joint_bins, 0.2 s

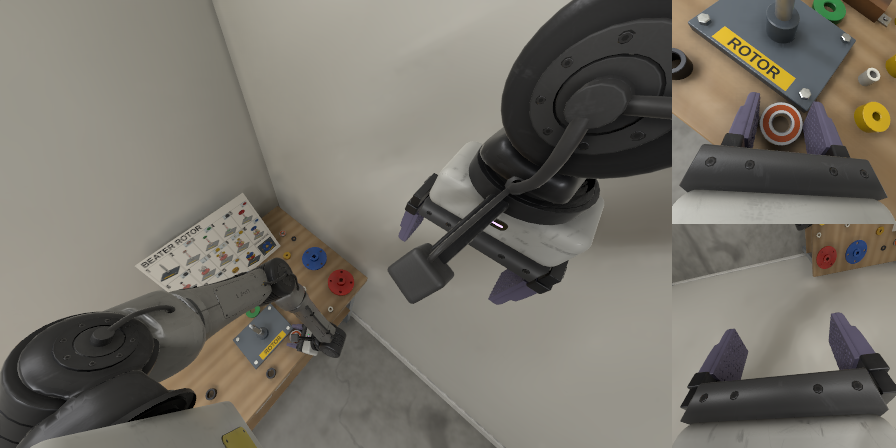R joints 133 14 -100 103 -49 83 -97, 379 27 742, 0 0 -100, 0 100 0, 94. L joints 38 16 -119 66 64 -94 18, 205 245 24, -43 72 -54, 86 51 0, 51. Torso joints 703. Base. Camera 213 47 960, 41 37 -83, 67 -74 0

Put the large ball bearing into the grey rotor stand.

128 128 128 128 128 128 128 255 128 128 128 128 128 128 128 109 128 128 128 128
